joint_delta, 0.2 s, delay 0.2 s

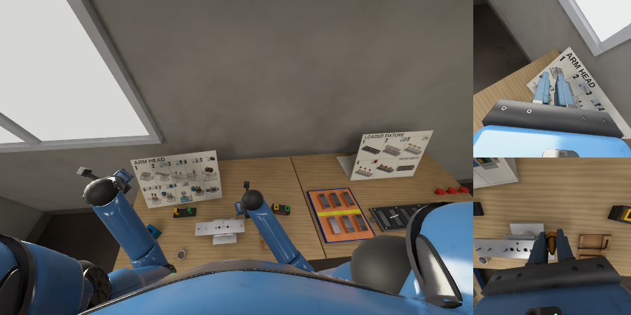R joints -31 -12 123 -1 -100 -159, 353 -55 137, 17 9 -98, 17 -98 -6, 21. L joints 30 -1 138 0 -93 -160, 453 433 327, 61 36 -71, 68 -69 24, 15. Torso joints 836. Base. Camera 105 -5 893, 60 -4 -80, -7 -100 0

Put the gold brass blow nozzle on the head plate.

R420508468500416415487 L499500500499500500500
